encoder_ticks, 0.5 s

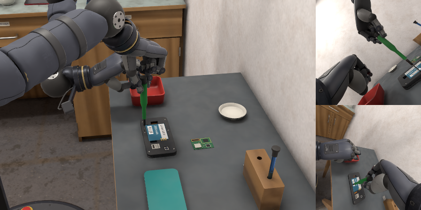R joints 27 44 -56 118 42 -56 0, 422 -91 1021, 8 -2 -100, 52 85 2, 3, tips 16 34 124, 16 59 125, 6 45 63, -10 43 56, -22 42 50. L joints 15 11 -89 78 -79 -96 103, 414 21 963, 84 25 -49, -51 3 -86, 0, tips 21 -44 80, 18 -48 125, 6 -43 74, -10 -40 67, -22 -39 60. Torso joints 921. Base. Camera 509 -868 1489, -6 83 -56, 100 7 -1
2356,2550,1411,3393,2531,1412,2047,3,16,34,124,16,59,125,6,45,63,-10,43,56,-22,42,50,2216,2173,1037,2935,1144,961,3218,0,21,-44,80,18,-48,125,6,-43,74,-10,-40,67,-22,-39,60,921,0,0,2048

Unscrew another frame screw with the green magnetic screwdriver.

2452,2566,1350,3311,2808,1440,1697,0,18,54,117,19,40,118,6,45,63,-11,42,56,-22,42,50,2216,2173,1037,2935,1144,961,3217,0,21,-44,80,17,-48,124,6,-43,75,-10,-40,67,-22,-39,60,920,0,0,2048
